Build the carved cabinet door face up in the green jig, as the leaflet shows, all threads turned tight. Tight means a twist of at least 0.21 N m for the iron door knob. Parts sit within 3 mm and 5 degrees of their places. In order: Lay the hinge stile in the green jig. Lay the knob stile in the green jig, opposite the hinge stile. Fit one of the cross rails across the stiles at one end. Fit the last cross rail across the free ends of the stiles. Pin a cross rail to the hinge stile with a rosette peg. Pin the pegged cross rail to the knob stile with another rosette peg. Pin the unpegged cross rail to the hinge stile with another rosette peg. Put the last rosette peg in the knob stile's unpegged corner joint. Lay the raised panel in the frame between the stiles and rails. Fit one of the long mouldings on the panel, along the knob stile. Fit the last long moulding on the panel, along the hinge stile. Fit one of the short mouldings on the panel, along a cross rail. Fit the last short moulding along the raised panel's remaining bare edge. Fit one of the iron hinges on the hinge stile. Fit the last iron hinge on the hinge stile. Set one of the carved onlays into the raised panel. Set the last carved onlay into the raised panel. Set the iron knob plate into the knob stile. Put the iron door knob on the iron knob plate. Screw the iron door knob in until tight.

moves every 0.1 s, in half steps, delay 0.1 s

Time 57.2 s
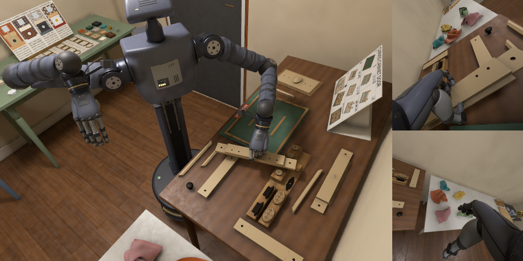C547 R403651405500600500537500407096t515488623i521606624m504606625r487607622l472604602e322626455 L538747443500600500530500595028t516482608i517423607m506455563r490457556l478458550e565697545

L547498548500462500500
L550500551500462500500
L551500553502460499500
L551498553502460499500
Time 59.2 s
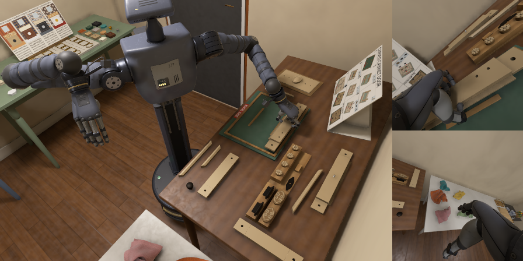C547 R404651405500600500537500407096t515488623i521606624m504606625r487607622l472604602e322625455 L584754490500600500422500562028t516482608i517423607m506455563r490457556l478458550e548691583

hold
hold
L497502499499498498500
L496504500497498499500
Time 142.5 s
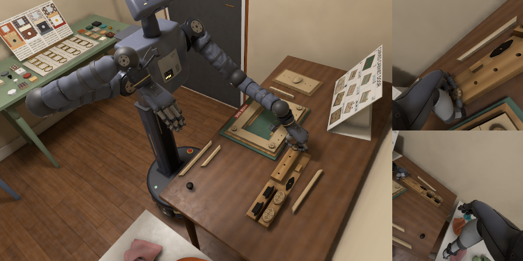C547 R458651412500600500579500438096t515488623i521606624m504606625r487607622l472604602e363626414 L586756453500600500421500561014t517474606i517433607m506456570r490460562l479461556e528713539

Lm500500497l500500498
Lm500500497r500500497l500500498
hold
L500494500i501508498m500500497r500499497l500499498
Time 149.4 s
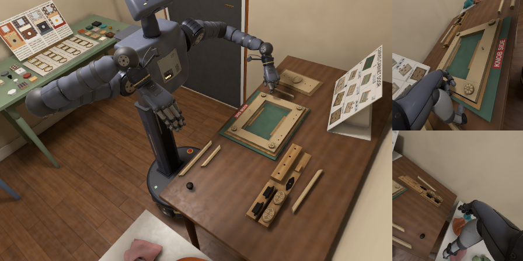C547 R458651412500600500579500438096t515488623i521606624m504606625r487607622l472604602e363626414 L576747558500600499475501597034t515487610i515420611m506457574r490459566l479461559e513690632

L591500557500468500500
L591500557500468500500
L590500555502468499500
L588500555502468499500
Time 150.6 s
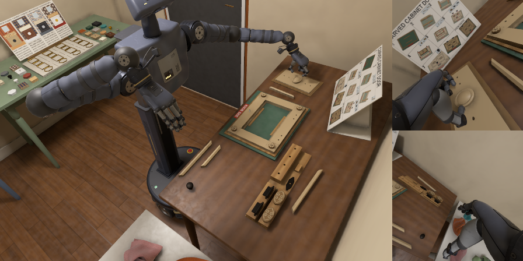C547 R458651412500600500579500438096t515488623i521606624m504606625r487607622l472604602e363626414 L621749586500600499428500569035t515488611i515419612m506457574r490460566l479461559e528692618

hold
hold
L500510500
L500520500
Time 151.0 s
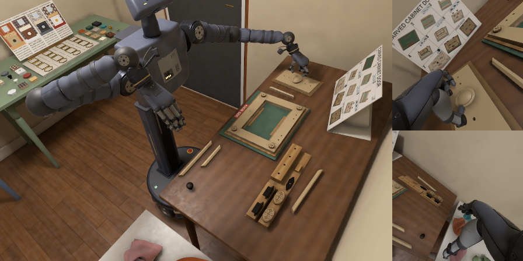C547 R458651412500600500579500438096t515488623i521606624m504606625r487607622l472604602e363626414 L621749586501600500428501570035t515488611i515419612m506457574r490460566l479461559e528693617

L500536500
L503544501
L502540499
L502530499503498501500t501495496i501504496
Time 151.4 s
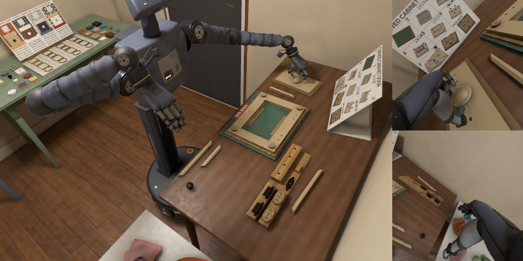C547 R458651412500600500579500438096t515488623i521606624m504606625r487607622l472604602e363626414 L621757586500600500428500570035t515488611i515419612m506457574r490460566l479461559e529697614

L500518500
L498512501i501504497
Lt501496498i501503499
Lt500500499
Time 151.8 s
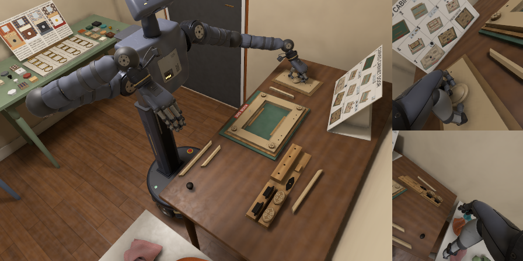C547 R458651412500600500579500438096t515488623i521606624m504606625r487607622l472604602e363626414 L622761586500600501428500569028t516483607i516423608m506457574r490460566l479461559e529698613

L500502500t500495499i500505499m500500499r500500499
Lt500490498i501511497m500500497r500500497l500499498
Lt501485497i502514495l501500497
Lm500500497r500500497l501499497
Lt501485496i502514495m500500497r500500497l501499497
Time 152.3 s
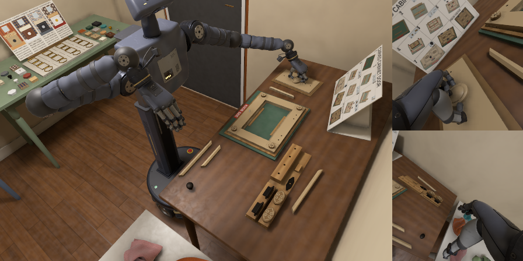C547 R458651412500600500579500438096t515488623i521606624m504606625r487607622l472604602e363626414 L621761586500600501428499569026t516482607i516425607m506456571r490460563l479461557e529698612

L500494500m500500497r500500497
L500486500m500500497r500500497l500500498
L501472497499502498500i502515495m500500497r500500497l500500498
L498456494499504498500
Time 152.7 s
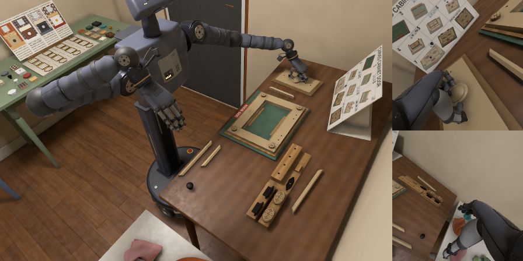C547 R459651412499600500579500438096t515488623i521606624m504606625r487607622l472604602e363626414 L622759586500600501428499569026t516481607i516424607m506456567r490460559l479460554e529697614

L486438480500510500500m500500497r500499498l500499498e496468529
L473428463500518500500
L459444445498528501500
L450470434498534501500m500499498r500499499l500499499
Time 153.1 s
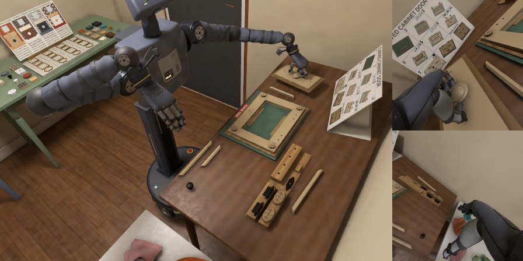C547 R458650412500600500579500439096t515488623i521606624m504606625r487607622l472604602e363626414 L616746579500600501438500578025t516481607i516424608m506456564r490459558l479459552e528691620

L448488428500536500500
L448494428500538500500
L448498428499538503500r499499499
L448498428499538503500
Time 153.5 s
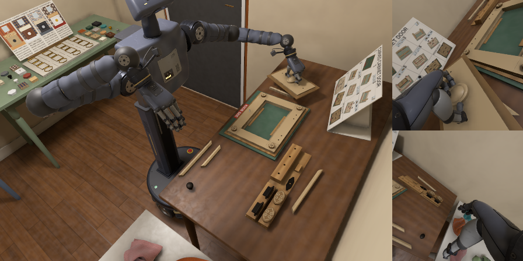C547 R459651412499600500579500438096t515488623i521606624m504606625r487607622l472604602e363626414 L605745564500600501461499592026t516481607i516424608m506455563r490458557l478458551e527692619

L448498428498536501500
L448498428498536501500
L448498428500538500500
L448496428500538500500
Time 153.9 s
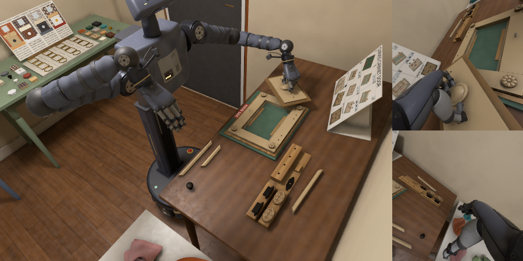C547 R458651412500600500579500438096t515488623i521606624m504606625r487607622l472604602e363626414 L594745548500600501488499599026t516481607i516424608m506455563r490458556l478458551e528696615

L448496428500536500500
L448496428498536501500
L448498428498536501500
L448498428498538501500
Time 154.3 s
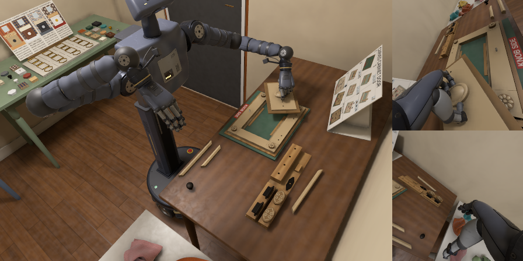C547 R458651412500600500579500438096t515488623i521606624m504606625r487607622l472604602e363626414 L583745533500600501515499599026t516481607i516424608m506455563r490458556l478458551e531700608

L448498428500538500500
L448498428500536500500
L448498428500536500500
L446500429498536501500
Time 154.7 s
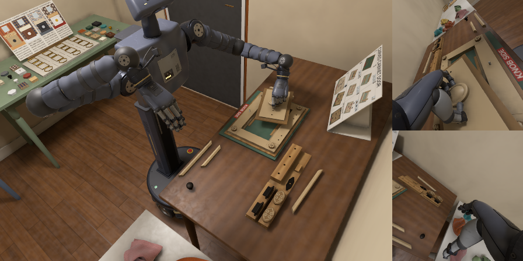C547 R458651412500600500579500438096t515488623i521606624m504606625r487607622l472604602e363626414 L572745518500600501541499591026t516481607i516424608m506455563r490458556l478458551e534704597

L450506434501534502500
L458516443501530502500
L472522462500520500500
L485522482498510501500
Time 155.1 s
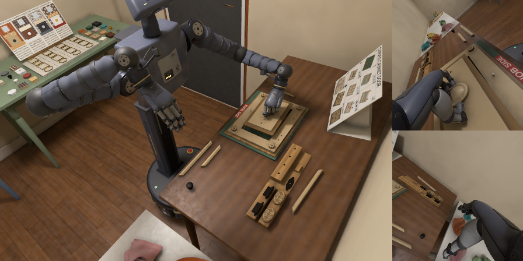C547 R458651412500600500579500438096t515488623i521606624m504606625r487607622l472604602e363626414 L563749506500600501560499580026t516481607i516424608m506455563r490458556l478458551e536708586

L494512496
L498504501
hold
hold
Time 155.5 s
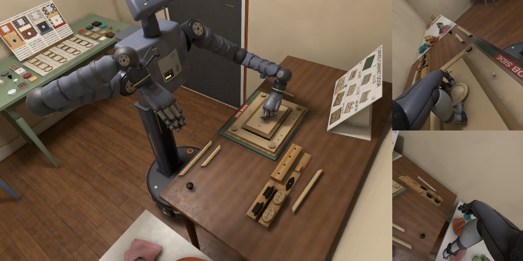C547 R458650412500600500579500438096t515488623i521606624m504606625r487607622l472604602e363626414 L562751505499600500561500579026t516481607i516424608m506455563r490458556l478458551e536708586

Le503494503
Le513480510
Le522466517
Le524458518
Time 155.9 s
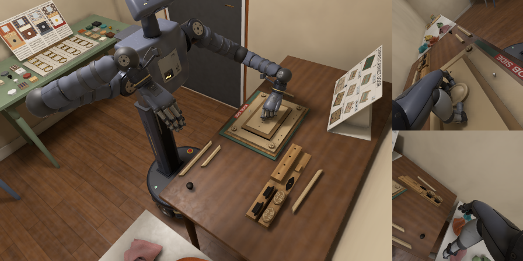C547 R458651412500600500579500438096t515488623i521606624m504606625r487607622l472604602e363626414 L562751505500600500561500579026t516481607i516424608m506455563r490458556l478458551e538705588

L500496500e524458516
Le522458513
Le521460511
Le518464508
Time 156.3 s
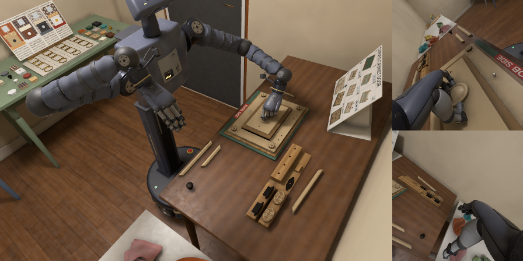C547 R458651412500600500579500438096t515488623i521606624m504606625r487607622l472604602e363626414 L562751505500600500561500579026t516481607i516424608m506455563r490458556l478458551e543696590

hold
hold
hold
hold
L501502502
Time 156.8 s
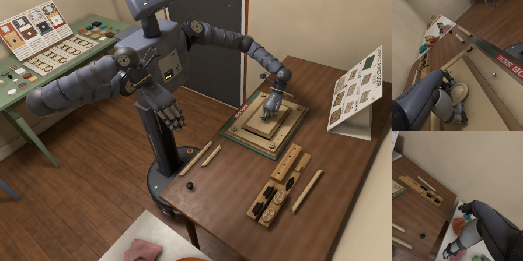C547 R458651412500600500579500438096t515488623i521606624m504606625r487607622l472604602e363626414 L562751505499600500561500579026t516481607i516424608m506455563r490458556l478458551e544694591

L501504502501502497500
L501506502
L500504500
L498506501
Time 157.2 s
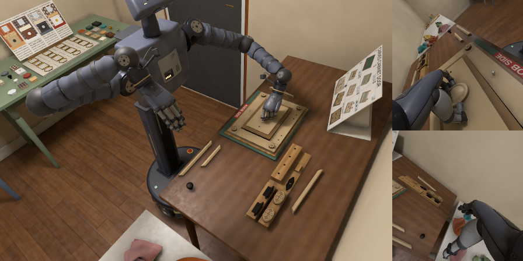C547 R458651412500600500579500438096t515488623i521606624m504606625r487607622l472604602e363626414 L563752506500600501561499579026t516481607i516424608m506455563r490458556l478458551e544694591

L498506501
L500506500
L500504500
L500506500
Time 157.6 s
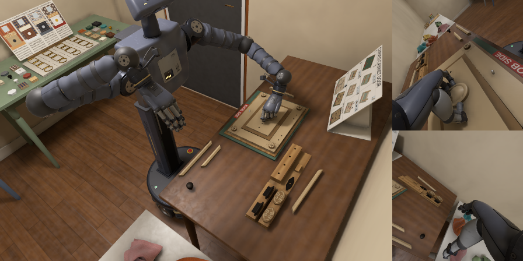C547 R458651412500600500579500438096t515488623i521606624m504606625r487607622l472604602e363626414 L563754506500600501562499579026t516481607i516424608m506455563r490458556l478458551e543695590

L500508500
L500508500
L498506501
L498506501
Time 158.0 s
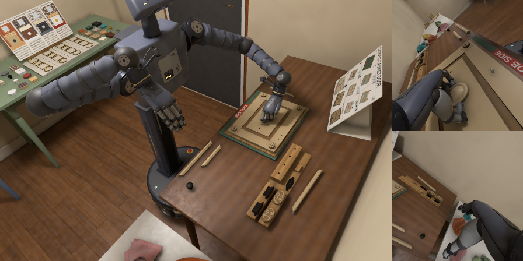C547 R458651412500600500579500438096t515488623i521606624m504606625r487607622l472604602e363626414 L563756506500600501561499579026t516481607i516424608m506455563r490458556l478458551e543696590

L500506500
L500504500
hold
hold
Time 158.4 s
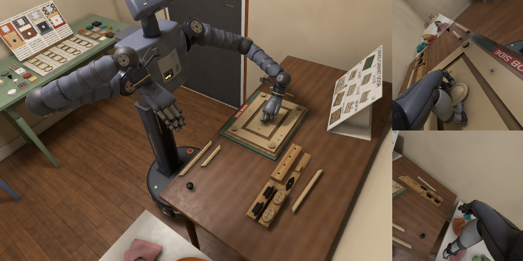C547 R458651412500600500579500438096t515488623i521606624m504606625r487607622l472604602e363626414 L563756506501600501561499579026t516481607i516424607m506455563r490458556l478458551e543696590

L500498500
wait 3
L500500500t500488496i502512496r500499499
L500502500t500495499i501505499r500499500
Lt500501500i500499500r500501500
Lt499502501i500498500r500501500
Lt499503502i499497501
hold
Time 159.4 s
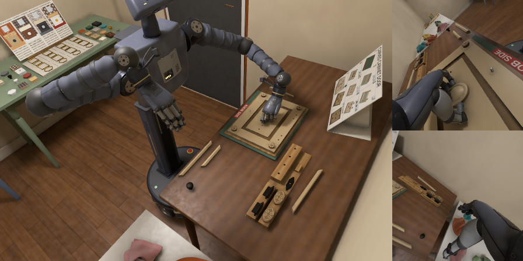C547 R458651412500600500579500438096t515488623i521606624m504606625r487607622l472604602e363626414 L563756506501600501561499579028t516483607i516423607m506455563r490458556l478458551e543696590

hold
Lt500502501i500498501
Lt500503501
L501502502
L501498502i499498501
L498484501t500502502
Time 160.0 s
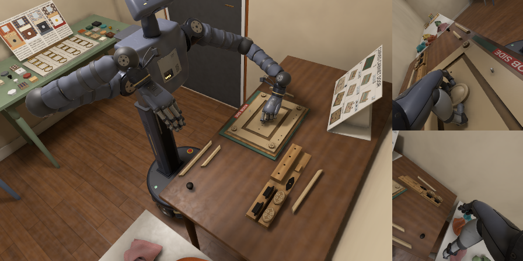C547 R458651412500600500579500438096t515488623i521606624m504606625r487607622l472604602e363626414 L563756505501600501561499579032t516485609i516421609m506455563r490458556l478458551e543696590

L495466498500498500500t500498498i500503499m500501511r500501510l501503509
L474462484499486498500t501489497i502512498
L449470473499474498500
L430484465500466500500t501491498i501506499l500500502
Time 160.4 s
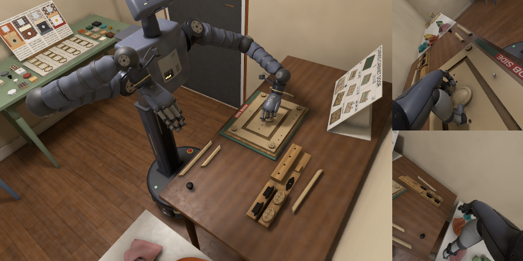C547 R458651412500600500579500438096t515488623i521606624m504606625r487607622l472604602e363626414 L559750503501600501556499583023t516480607i517427608m506457573r490460565l479461559e543694593

L426494460500462500500t500499499i500504500m500500501
L424500459500462500500
L424500459498462501500t500502500
L424500459498460501500t501497500i500501500
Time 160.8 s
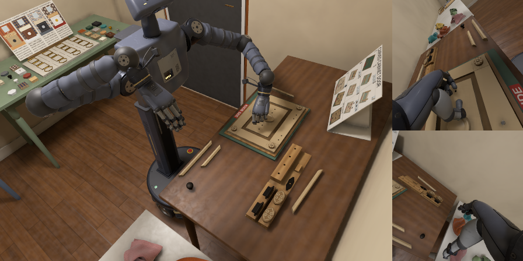C547 R458651412500600500579500438096t515488623i521606624m504606625r487607622l472604602e363626414 L543749495501600501532498595016t517476606i517433608m506457574r490459566l479461560e541697594

L422500460498460501500t500499500i500502499
L424500459498460501500t500493498i501508497m500500498r500500498l500499498
L424500459500460500500t500499500i500501500m499500500r500501500l500499500
L426502458500462500500t501495499i501504499m500500499r500500499l500500499
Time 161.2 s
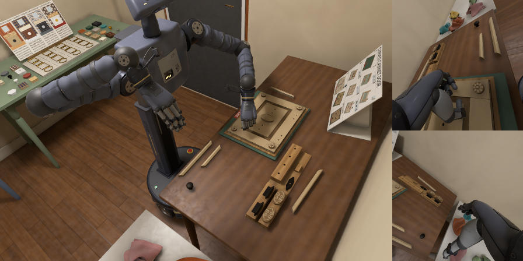C547 R458651412500600500579500438096t515488623i521606624m504606625r487607622l472604602e363626414 L527749487501600501503499600010t517472605i518437606m506457573r490459565l479461559e537706588

L426502458500462500500t500501501i499496501m500500501r500500501l500500501
L424500459499460498500t500501501i499497501m500500501
L424500459499460498500i499496501
L424500459500460500500
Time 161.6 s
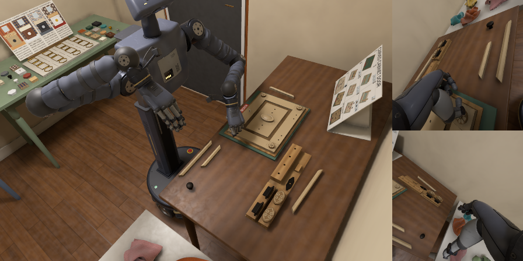C547 R458651412499600500579500438096t515488623i521606624m504606625r487607622l472604602e363626414 L511749478501600500475500597011t517472606i517434607m506457574r490460566l478461560e527720574

L424500459500462500500
L424500459499462498500e432542415
L426500458499462498500
L424500459500462500500
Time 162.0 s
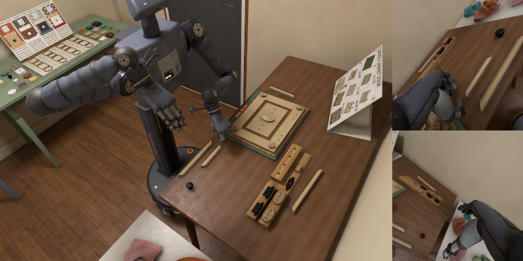C547 R458651412500600500579500438096t515488623i521606624m504606625r487607622l472604602e363626414 L495749469500600500449500586012t517473606i517433608m506457574r490460566l478461560e512729557

L424502459500462500500
L427506462499464498500
L432510464499466498500e435500433
L452518476500476500500e474490450
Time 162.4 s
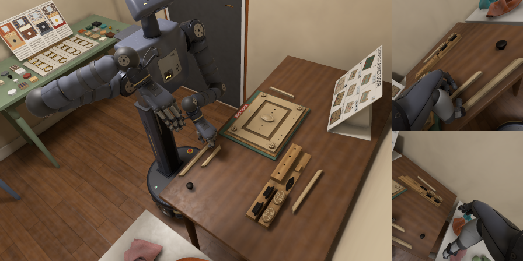C547 R458651412500600500579500438096t515488623i521606624m504606625r487607622l472604602e363626414 L479750461500600500427500568012t517473606i517433608m506457574r490460566l478461560e495732542

L477522485500488500500e504488471
L494518496e509494490
L500506500500498500500e505498496
hold
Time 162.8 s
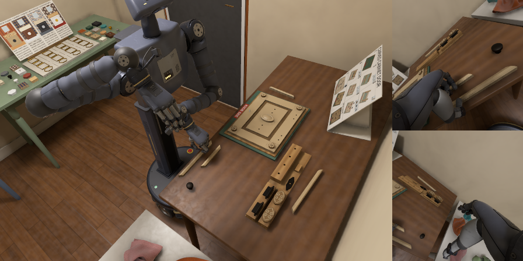C547 R458651412500600500579500438096t515488623i521606624m504606625r487607622l472604602e363626414 L474753458501600500421501562012t517473606i517433608m506457574r490460566l478461560e496731538

hold
L497508499
L497520499e512496502
L498534501e522494500
